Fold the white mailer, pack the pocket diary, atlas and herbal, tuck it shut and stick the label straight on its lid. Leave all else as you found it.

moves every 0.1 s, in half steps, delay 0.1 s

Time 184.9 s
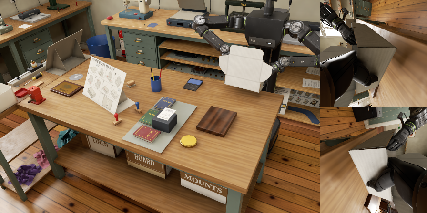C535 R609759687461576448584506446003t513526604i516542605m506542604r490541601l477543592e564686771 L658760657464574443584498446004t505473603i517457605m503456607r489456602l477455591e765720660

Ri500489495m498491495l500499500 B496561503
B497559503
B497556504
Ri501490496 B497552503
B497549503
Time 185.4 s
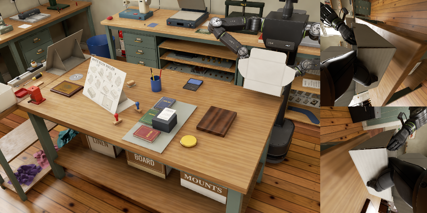C535 R637759671462576448585506447003t513526604i515542605m506542604r490541601l477542592e590686754 L685760641465574442585498447004t505473603i517457605m503457607r489456602l477455591e793720646

B498546502
B498543502
Ri501489495m498490494l500499500 Li499518491m501509495 B498539502
B498535502
B498532502
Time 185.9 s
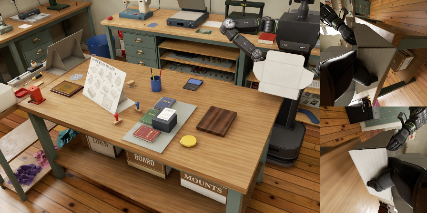C535 R656759659462576447585506448004t513526604i519543605m503542604r490541601l477541592e609686742 L705760630465574442585498447004t505473603i517457605m502457607r489456602l477455591e812720635

Rt503529487i498487494m502491495 B498528502
B499524502
B499519501
Ri501489496l501499499 B499516501
B499512500
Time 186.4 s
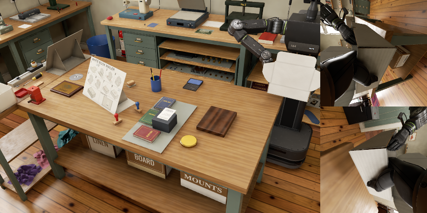C535 R667759653462576447585506448003t512526604i515543605m502542604r490541601l476541592e620685735 L716760623466574442585498448004t505473603i517457605m502457607r489456602l477455591e824720630

B500507500
B500503500
Rt503529487i500488494m502490494 B500503498
B500506491
Ri501489495 B500510484
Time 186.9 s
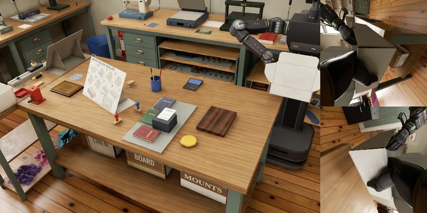C535 R668759653462576447585506448003t513526604i514543605m503542604r490541601l477541591e622685735 L717760623465574442585498447004t505473603i517457605m502457607r489456602l477455591e825720628

Ri503490496l500500501 B500514477
B500519471
Ri500488495l500499500 B501524464
B501528457
Ri497487494l500498499 Lm502509495r500500501 B502532451
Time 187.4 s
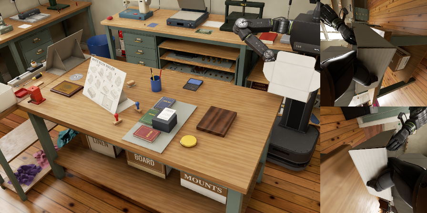C535 R668759657456576452578506438004t514526604i520543606m504542604r490541601l477541592e632686744 L714760621459574446578498438004t505473603i517457605m502457607r489456602l477455591e821720614

B502535446
B502539440
Lr500502499 B502542435
B503545431
Rt501529487l502499500 B503547427
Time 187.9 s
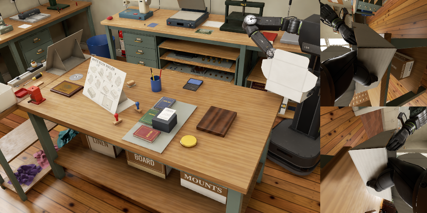C535 R670759664447576463563506422003t514526604i519543605m504542604r490541601l476540592e654686757 L706759619448574457562498422004t505473603i517457605m502457607r489456602l477455591e809720588

B504550423
B504552419
B504553417
B504554415
B505556414
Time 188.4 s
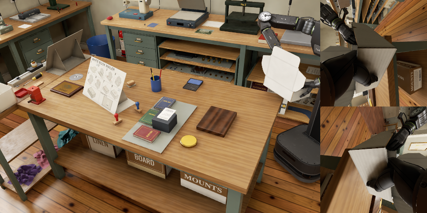C535 R674759673438576480537506407003t514526604i519543605m504542604r490541601l477541592e686686766 L696760619438574474537498407004t505473603i517457605m502457607r489456602l477455591e785720560

B505557413
B504557412
B504556412
B504556413
L502498501 B505555415
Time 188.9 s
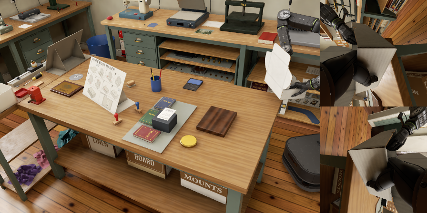C535 R682759680435576501506506400003t514526604i519543605m504542604r490541601l477541592e722686766 L686760623433574495506498400004t505473603i517457605m502457607r489456602l477455591e751720538

Ri497486494l502498499 B504554417
B504552419
B504551422
B504548425
B503546429
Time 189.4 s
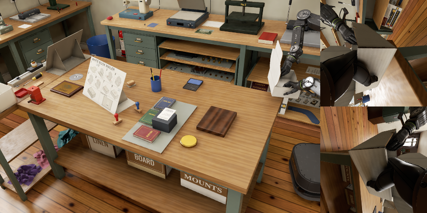C535 R690759684438576519477506403003t513526604i518543606m504542604r490541601l478541592e754686755 L677759628434574515476498403004t505473603i517457605m502457607r489456602l477455591e716720528

B502543434
B502540439
B502536444
B502532449
B501528456
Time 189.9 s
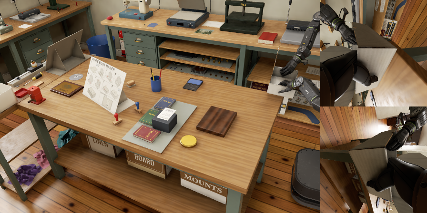C535 R697759686444576532456506410003t513526604i518543606m504542604r490541601l478541592e774686741 L672760634439574529456498410004t505473603i517457605m502457607r489456602l477455591e688720528

B501524462
B500521468
B500516475
Ri499487494m500489493l500498499 B500512482
B500507489
